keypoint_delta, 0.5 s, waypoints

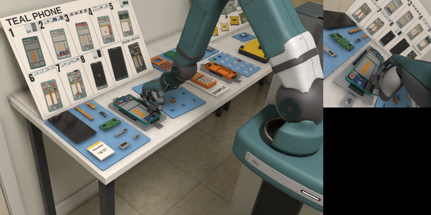R 11 683 950, 1 100 1, -69 0 73, 4, tips 18 32 107, 18 59 107, 6 44 65. Base. Camera 1507, 4 58 81, 100 -7 0

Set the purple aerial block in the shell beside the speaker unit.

R499507499498499505504499498t500504497i500496498m500500500 B500500500
